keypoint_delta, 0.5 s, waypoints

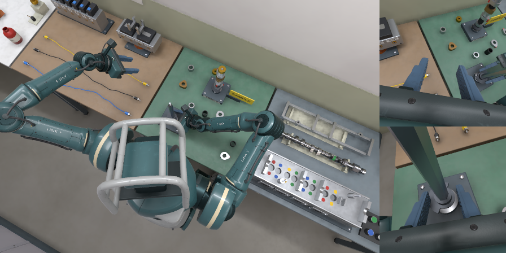R -77 1094 361, -68 62 39, 49 0 87, 46. L -239 875 515, 61 71 34, 48 1 -87, 51. Base. Camera 1162, 0 96 27, 100 0 0

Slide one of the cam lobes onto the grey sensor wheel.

R538466465504493539531492531 L500500500 B500500500
